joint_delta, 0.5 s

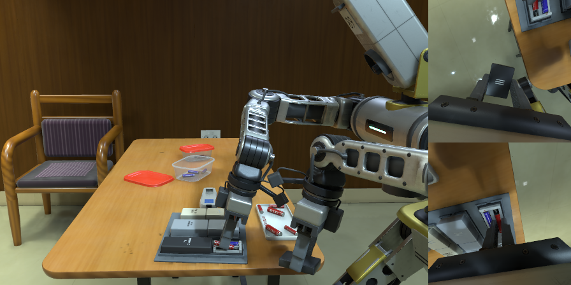R joints 97 -3 -103 76 -96 79 -90, 482 73 38, 27 -5 -96, 17 99 0, 9. L joints 104 63 -103 134 84 -79 33, 358 207 65, 20 -4 -98, -61 -79 -9, 45. Torso joints 227. Base. Camera 593 825 438, -11 -97 -23, -99 12 0

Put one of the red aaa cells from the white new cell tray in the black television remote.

R492505509500519503491498 L500500500500500500500490 B500500500
